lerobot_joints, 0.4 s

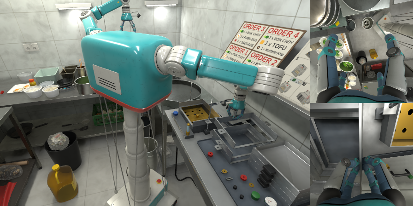R joints 33 82 -60 105 78 -64 25, 364 -462 149, 0 0 -100, 99 14 0, 3, tips 0 -8 123, 9 0 122, 0 8 122, -8 0 122. L joints 85 88 -54 99 -70 112 -54, 397 415 536, 0 0 -100, 0 -100 0, 126, tips 0 73 123, 73 0 123, 0 -73 123, -73 0 123. Torso joints 658. Base. Camera -541 -649 746, 65 56 -52, 65 -76 -2
{"right_j1.pos": 33.4, "right_j2.pos": 81.7, "right_j3.pos": -59.6, "right_j4.pos": 105.0, "right_j5.pos": 77.5, "right_j6.pos": -64.4, "right_j7.pos": 24.8, "right_grip.pos": 2, "right_thumb_x.pos": 0.0, "right_thumb_y.pos": -7.9, "right_thumb_z.pos": 122.5, "right_index_x.pos": 8.5, "right_index_y.pos": 0.0, "right_index_z.pos": 121.9, "right_middle_x.pos": 0.0, "right_middle_y.pos": 8.3, "right_middle_z.pos": 122.4, "right_ring_x.pos": -8.1, "right_ring_y.pos": 0.0, "right_ring_z.pos": 122.3, "left_j1.pos": 84.9, "left_j2.pos": 87.9, "left_j3.pos": -53.9, "left_j4.pos": 99.2, "left_j5.pos": -70.3, "left_j6.pos": 111.8, "left_j7.pos": -53.8, "left_grip.pos": 100, "left_thumb_x.pos": 0.0, "left_thumb_y.pos": 72.7, "left_thumb_z.pos": 123.1, "left_index_x.pos": 72.8, "left_index_y.pos": 0.0, "left_index_z.pos": 123.1, "left_middle_x.pos": 0.0, "left_middle_y.pos": -72.8, "left_middle_z.pos": 123.1, "left_ring_x.pos": -72.8, "left_ring_y.pos": 0.0, "left_ring_z.pos": 123.1, "t1.pos": 657.9, "forward.pos": 0.0, "left.pos": 0.0, "turn_left.pos": 0.0}

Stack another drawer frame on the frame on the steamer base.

{"right_j1.pos": 38.9, "right_j2.pos": 89.7, "right_j3.pos": -53.4, "right_j4.pos": 114.0, "right_j5.pos": 88.7, "right_j6.pos": -73.8, "right_j7.pos": 35.7, "right_grip.pos": 0, "right_thumb_x.pos": 0.0, "right_thumb_y.pos": 21.3, "right_thumb_z.pos": 97.4, "right_index_x.pos": -28.5, "right_index_y.pos": 0.0, "right_index_z.pos": 83.9, "right_middle_x.pos": 0.0, "right_middle_y.pos": -29.7, "right_middle_z.pos": 82.4, "right_ring_x.pos": 29.9, "right_ring_y.pos": 0.0, "right_ring_z.pos": 82.3, "left_j1.pos": 84.9, "left_j2.pos": 88.0, "left_j3.pos": -53.9, "left_j4.pos": 99.3, "left_j5.pos": -70.2, "left_j6.pos": 111.7, "left_j7.pos": -53.8, "left_grip.pos": 100, "left_thumb_x.pos": 0.0, "left_thumb_y.pos": 72.7, "left_thumb_z.pos": 123.1, "left_index_x.pos": 72.8, "left_index_y.pos": 0.0, "left_index_z.pos": 123.1, "left_middle_x.pos": 0.0, "left_middle_y.pos": -72.8, "left_middle_z.pos": 123.1, "left_ring_x.pos": -72.8, "left_ring_y.pos": 0.0, "left_ring_z.pos": 123.1, "t1.pos": 657.9, "forward.pos": 0.0, "left.pos": 0.0, "turn_left.pos": 0.0}
